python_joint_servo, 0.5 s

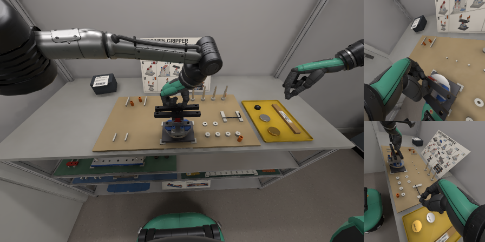R joints 126 79 -113 81 133 -79 -39, 475 -398 204, -24 25 -94, 72 70 0, 0, tips 10 46 123, 21 48 123, 6 44 68, -10 41 60, -22 41 54. L joints 115 8 -104 88 84 -105 136, 494 -5 152, -3 -4 -100, -51 -86 5, 0, tips 17 -36 107, 18 -57 108, 6 -43 74, -10 -40 66, -21 -39 59. Torso joints 229. Base. Head -3 40. Camera 146 -5 458, 67 -4 -74, -5 -100 1
right.servo_j([2.194, 1.381, -1.975, 1.410, 2.318, -1.380, -0.680])
right.gripper.move(0.000)
right.move_thumb(0.010, 0.046, 0.123)
right.move_index(0.021, 0.048, 0.123)
right.move_middle(0.006, 0.044, 0.068)
right.move_ring(-0.010, 0.041, 0.060)
right.move_little(-0.022, 0.041, 0.054)
left.servo_j([2.003, 0.131, -1.809, 1.540, 1.461, -1.827, 2.366])
left.gripper.move(0.000)
left.move_thumb(0.017, -0.036, 0.107)
left.move_index(0.018, -0.057, 0.108)
left.move_middle(0.006, -0.043, 0.074)
left.move_ring(-0.010, -0.040, 0.066)
left.move_little(-0.021, -0.039, 0.059)
torso.move(0.229)
base.move(0.000, 0.000, 0.000)
head.move(-0.052, 0.696)

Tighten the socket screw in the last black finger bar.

right.move_thumb(0.011, 0.046, 0.123)
right.move_middle(0.006, 0.044, 0.067)
right.move_little(-0.021, 0.041, 0.054)
left.servo_j([2.003, 0.135, -1.810, 1.542, 1.459, -1.826, 2.356])
left.move_thumb(0.018, -0.038, 0.104)
left.move_index(0.019, -0.052, 0.106)
left.move_middle(0.006, -0.043, 0.072)
left.move_ring(-0.010, -0.040, 0.064)
left.move_little(-0.021, -0.039, 0.058)
